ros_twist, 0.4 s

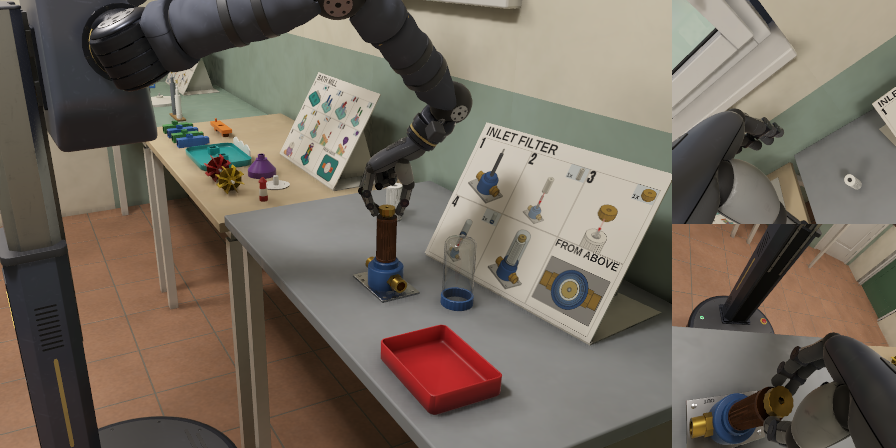R 467 -339 159, 0 0 -100, -76 65 0, 28, tips 14 24 124, 24 68 126, 6 67 125, -10 43 56, -22 42 51. L 555 -93 595, 0 0 -100, -100 0 0, 96, tips 15 12 123, 21 -106 124, 4 -106 125, -13 -107 122, -28 -104 102. Camera -172 -1296 595, 45 81 -38, 87 -49 -1

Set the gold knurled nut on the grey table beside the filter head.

right_twist: {linear: {x: 0.001, y: -0.001, z: 0.000}, angular: {x: -0.01, y: 0.01, z: -2.06}}
right_gripper: {position: 0.034}
right_thumb: {thumb_x: 0.002, thumb_y: -0.002, thumb_z: 0.000}
right_index: {index_x: -0.001, index_y: 0.005, index_z: 0.000}
right_middle: {middle_x: 0.000, middle_y: 0.005, middle_z: 0.000}
right_ring: {ring_x: 0.001, ring_y: -0.005, ring_z: 0.021}
right_little: {little_x: 0.001, little_y: -0.006, little_z: 0.012}
left_twist: {linear: {x: 0.000, y: 0.000, z: 0.000}, angular: {x: 0.00, y: 0.00, z: 0.00}}
left_gripper: {position: 0.096}
left_thumb: {thumb_x: 0.000, thumb_y: 0.000, thumb_z: 0.000}
left_index: {index_x: 0.000, index_y: 0.000, index_z: 0.000}
left_middle: {middle_x: 0.000, middle_y: 0.000, middle_z: 0.000}
left_ring: {ring_x: 0.000, ring_y: 0.000, ring_z: 0.000}
left_little: {little_x: 0.000, little_y: 0.000, little_z: 0.000}
